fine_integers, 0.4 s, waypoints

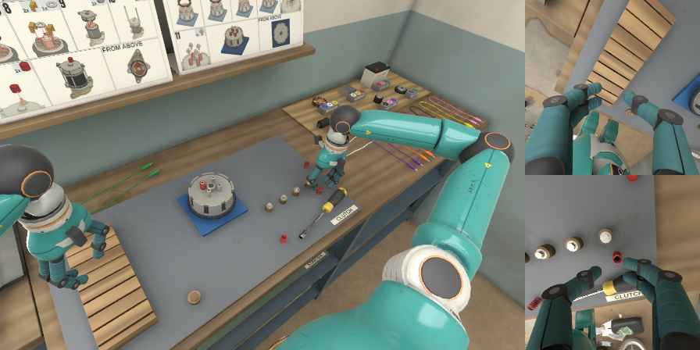R 435 -400 67, -1 0 -100, -18 -98 0, 30, tips 0 -24 145, 12 22 146, -12 23 147. L 478 208 185, 0 0 -100, 50 -87 0, 30, tips 0 24 145, 12 -23 147, -12 -23 147. Base. Camera 130 133 692, 50 -47 -73, -60 -79 9
43492,-40034,6723,31273,-2848,-144,2971,0,-2419,14532,1151,2238,14629,-1151,2286,14653,47808,20754,18499,-30347,-8046,62,2958,0,2378,14518,1152,-2279,14662,-1151,-2300,14676,0,0,0

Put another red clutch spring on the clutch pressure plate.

44176,-40712,5371,31270,-2867,-133,2970,0,-2407,14496,1151,2276,14638,-1152,2251,14612,47834,20735,18501,-30319,-8072,35,2951,0,2390,14516,1152,-2223,14654,-1152,-2301,14672,0,2,0
